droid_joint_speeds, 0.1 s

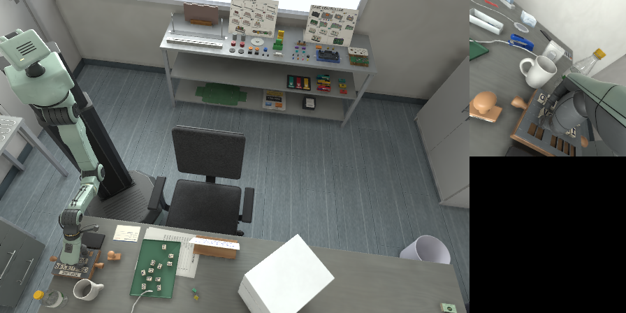R joints 27 6 117 -10 -87 15, 526 -246 63, 0 0 -100, 71 -70 0, 7, tips 20 38 148, 21 74 150, 8 54 76, -14 52 68. Torso joints 578. Base. Camera 1165 103 1500, -43 35 -84, 57 82 5

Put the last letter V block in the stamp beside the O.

[0.00, -0.02, 0.00, 0.00, 0.02, 0.00, 1.00, 0.000, 0.000, 0.000, 0.000, 0.000, 0.000, 0.000, 0.000, 0.000, 0.000, 0.000, 0.000, 0.000, 0.000, 0.000, 0.00]
